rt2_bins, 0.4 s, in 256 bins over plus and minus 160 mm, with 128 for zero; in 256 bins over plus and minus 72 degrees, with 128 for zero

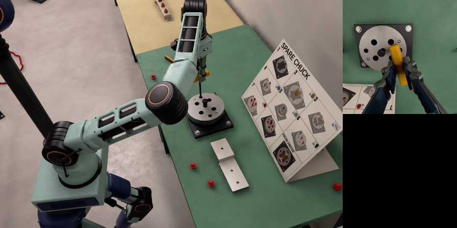R 481 313 180, 0 1 -100, -45 89 1, 17. Base. Camera 416 -611 1015, -5 66 -75, 99 -6 -12

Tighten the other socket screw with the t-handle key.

0 128 128 127 128 128 128 255 128 128 128
